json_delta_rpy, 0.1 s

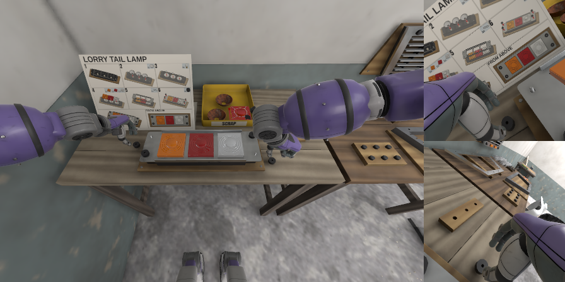R 392 -237 43, 0 0 -100, 13 -99 0, 36, tips 15 21 124, 23 72 125, 6 72 125, -10 40 66. L 467 317 42, 0 -1 -100, -100 0 0, 36, tips 15 -21 125, 23 -72 126, 6 -72 125, -10 -40 66. Base. Head 0 54. Camera 110 0 515, 58 0 -81, 0 -100 0

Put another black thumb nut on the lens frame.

{"right": {"position": {"x": -1.1, "y": 1.0, "z": -9.0}}, "left": {"position": {"x": 0.2, "y": -0.2, "z": -9.0}}}
